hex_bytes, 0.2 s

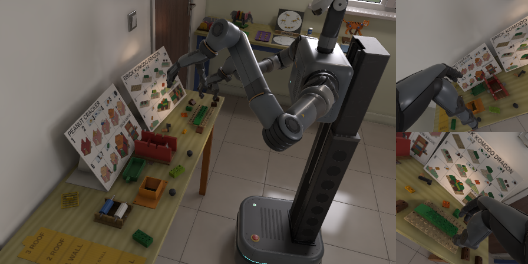R 114 872 1510, 0 100 -1, -97 0 26, 45, tips 16 16 123, 26 78 124, 6 78 124, -13 40 67. L 4 554 1047, 0 100 0, 99 0 -12, 96, tips 17 13 122, 29 -106 123, 6 -107 125, -18 -107 121. Camera 977, 4 59 81, 100 -7 0

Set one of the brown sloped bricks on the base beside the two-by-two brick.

5B97BD81D7FA8027C28608008008008008008008008008008008008007FD8018008008007FF000800800800800800800800800800800800800
